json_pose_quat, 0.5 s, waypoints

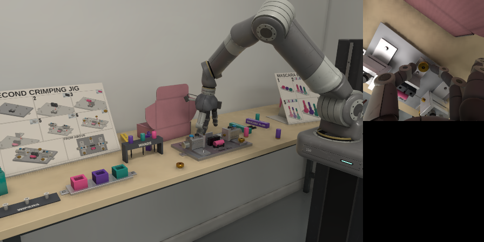R 269 -479 897, 7 -10 -99, -82 -57 0, 33, tips 0 -30 176, 30 122 159, 0 27 178, -30 123 158. Base. Camera 1046 460 1283, -56 -79 -27, -82 58 0
{"arm": {"position": [0.269, -0.479, 0.897], "rotation": [0.028, 0.884, -0.464, 0.054], "gripper": 0.033, "thumb": [0.000, -0.030, 0.176], "index": [0.030, 0.122, 0.159], "middle": [0.000, 0.027, 0.178], "ring": [-0.030, 0.123, 0.158]}, "base": [0.000, 0.000, 0.000]}

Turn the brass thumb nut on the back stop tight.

{"arm": {"position": [0.269, -0.479, 0.895], "rotation": [0.029, 0.883, -0.466, 0.055], "gripper": 0.022, "thumb": [0.000, -0.024, 0.176], "index": [0.030, 0.124, 0.157], "middle": [0.000, 0.021, 0.178], "ring": [-0.030, 0.126, 0.157]}}
